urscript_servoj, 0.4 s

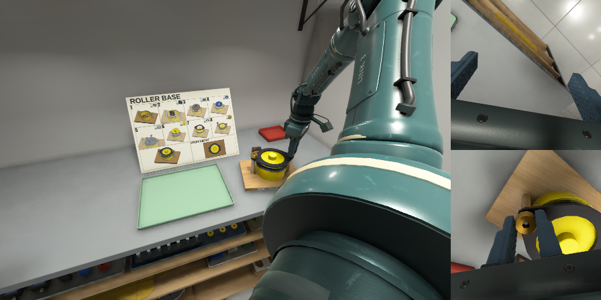R joints -19 137 -50 92 -14 44 123, 267 -627 115, 0 0 -100, -9 100 0, 24. L joints 104 25 -70 89 -77 115 -111, 442 99 324, 0 0 -100, 0 100 0, 110. Torso joints 350. Base. Head -48 35. Camera 88 -65 495, 55 -61 -57, -74 -67 0
servoj([-0.3339, 2.3919, -0.8693, 1.5972, -0.2441, 0.7676, 2.1536]) # right
rq_move(200) # right
servoj([1.8121, 0.4390, -1.2291, 1.5571, -1.3368, 2.0089, -1.9330]) # left
rq_move(0) # left
set_torso([0.350])
set_base([0.000, 0.000, 0.0000])
set_head([-0.8354, 0.6091])

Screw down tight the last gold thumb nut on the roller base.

servoj([-0.3759, 2.4150, -0.8784, 1.5972, -0.1708, 0.7594, 2.2981]) # right
rq_move(165) # right
servoj([1.8115, 0.4391, -1.2292, 1.5561, -1.3369, 2.0086, -1.9341]) # left
set_base([0.000, 0.000, -0.0002])
